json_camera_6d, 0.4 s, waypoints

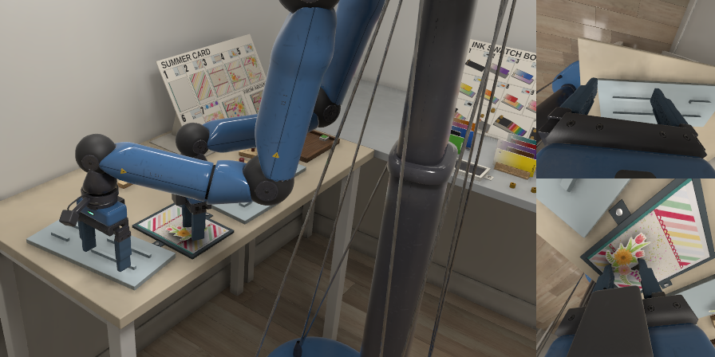R -172 114 1411, -6 88 48, -46 -45 77, 46. L -327 151 1236, -5 88 48, -80 -32 51, 94. Base. Camera 810, 5 -88 -48
{"right": {"position": [-0.172, 0.114, 1.411], "rotation": [-0.885, 0.177, -0.431, -0.463, -0.446, 0.766], "gripper": 0.046}, "left": {"position": [-0.327, 0.151, 1.236], "rotation": [-0.597, 0.357, -0.718, -0.801, -0.317, 0.508], "gripper": 0.094}, "base": [0.000, 0.000, 0.000]}

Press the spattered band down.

{"right": {"position": [-0.172, 0.120, 1.413], "rotation": [-0.885, 0.187, -0.426, -0.463, -0.441, 0.769], "gripper": 0.044}, "left": {"position": [-0.327, 0.151, 1.236], "rotation": [-0.597, 0.356, -0.719, -0.801, -0.317, 0.508], "gripper": 0.094}, "base": [0.000, 0.000, 0.000]}
